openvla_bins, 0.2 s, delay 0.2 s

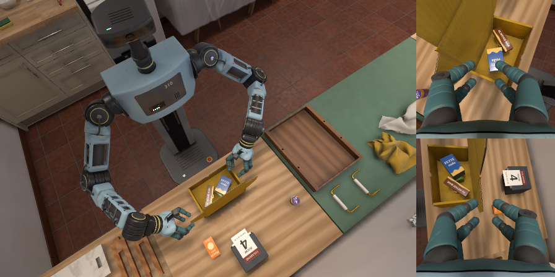R -84 329 821, 67 23 71, 38 71 -59, 23, tips 19 -20 131, 19 20 131, -19 20 131, -19 -20 131. L 125 138 933, -22 83 51, -80 -45 39, 33, tips 19 24 131, 19 -25 131, -19 -26 131, -19 26 131. Base. Camera 1104, -8 -41 -91

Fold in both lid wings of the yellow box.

128 128 128 128 128 128 53 128 128 128 128 128 128 128 128 128 128 128 128 152 138 115 127 140 137 48 128 127 128 128 129 128 128 129 128 128 127 128 128 128 128
